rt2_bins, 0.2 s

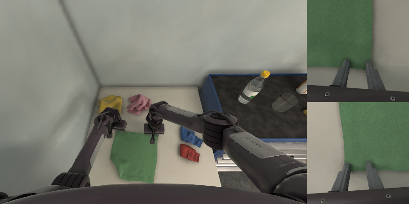R 468 -4 816, 3 0 -100, 1 100 0, 29. L 498 209 816, 4 -1 -100, 22 98 0, 30. Base. Head 0 54. Camera 127 1 1643, 58 0 -81, 0 -100 0

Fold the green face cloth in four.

0 128 130 128 128 128 128 202 128 126 128 128 128 128 202 128 128 128 128 128
